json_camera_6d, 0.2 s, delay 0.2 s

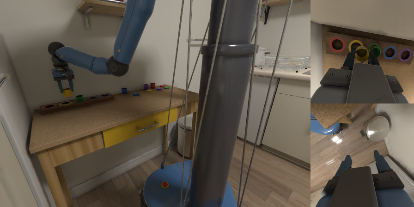R 410 -158 1122, -2 90 44, -30 -43 85, 70. L -507 -80 833, -15 81 57, 81 -23 53, 41. Base. Camera 1078, -2 -93 -36
{"right": {"position": [0.410, -0.158, 1.122], "rotation": [-0.952, 0.121, -0.280, -0.305, -0.426, 0.852], "gripper": 0.070}, "left": {"position": [-0.507, -0.080, 0.833], "rotation": [-0.561, -0.544, 0.624, 0.815, -0.229, 0.532], "gripper": 0.041}, "base": [0.000, 0.000, 0.000]}

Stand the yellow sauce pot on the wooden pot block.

{"right": {"position": [0.410, -0.158, 1.122], "rotation": [-0.952, 0.122, -0.280, -0.305, -0.426, 0.852], "gripper": 0.070}, "left": {"position": [-0.524, -0.048, 0.832], "rotation": [-0.561, -0.545, 0.623, 0.814, -0.225, 0.536], "gripper": 0.038}, "base": [0.000, 0.000, 0.000]}
